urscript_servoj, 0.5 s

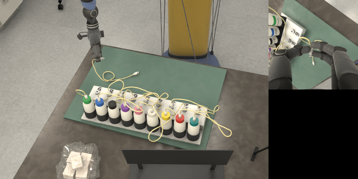R joints 111 65 -117 107 -66 -3 -66, 777 -486 162, 28 3 -96, -92 -28 -28, 0, tips 0 -18 160, 15 2 160, -15 7 161. Torso joints 784. Base. Camera 2120 -38 1548, -63 -13 -77, -10 99 -8
servoj([1.9437, 1.1343, -2.0476, 1.8613, -1.1585, -0.0567, -1.1561])
rq_move(255)
set_thumb([0.000, -0.018, 0.160])
set_index([0.015, 0.002, 0.160])
set_middle([-0.015, 0.007, 0.161])
set_torso([0.784])
set_base([0.000, 0.000, 0.0000])

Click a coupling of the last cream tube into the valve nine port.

servoj([1.8968, 1.1826, -1.9755, 1.9317, -1.1190, -0.2049, -0.5543])
set_thumb([0.000, -0.007, 0.154])
set_index([0.015, -0.004, 0.156])
set_middle([-0.015, -0.003, 0.156])
set_base([0.000, 0.000, -0.0003])
